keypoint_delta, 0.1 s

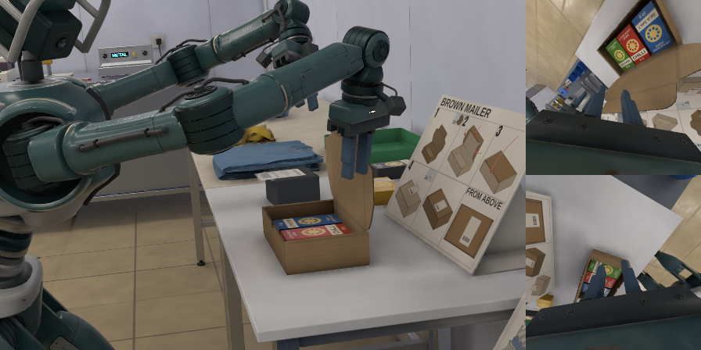R 138 292 1238, -11 99 12, -71 1 -71, 28. L 73 207 1489, 8 84 -54, 72 33 61, 28. Base. Camera 1302, -2 23 97, 100 7 0

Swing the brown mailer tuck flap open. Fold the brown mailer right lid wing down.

R512491508509498507496499522 L502478537487495483520472471 B500500500
